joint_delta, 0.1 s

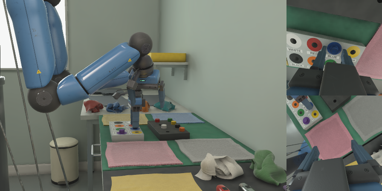R joints -4 0 125 26 -109 -49, 444 -99 1004, 20 42 -88, 90 -43 0, 94. L joints -5 1 100 0 -102 5, 444 185 855, 0 0 -100, 1 -100 0, 44. Torso joints 748. Base. Camera 246 -1070 1181, 18 97 -15, 98 -18 1

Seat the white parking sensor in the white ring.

L500503524500473500500 B500500500
